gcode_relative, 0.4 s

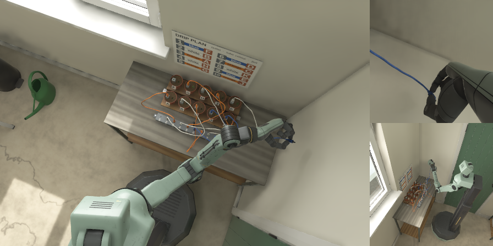R 548 -473 460, -16 -96 -23, 97 -20 14, 1, tips 23 42 128, 25 69 130, 8 54 76, -13 52 67. Base. Camera 212 -150 1519, 23 10 -97, 38 -93 0

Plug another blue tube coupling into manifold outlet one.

G91 G1 X-0.9 Y4.7 Z19.3 A-1.5 B-0.5 C-0.2 S0.0
M100 (thumb) 1.0 0.3 -0.1
M100 (index) 0.2 -3.1 -1.1
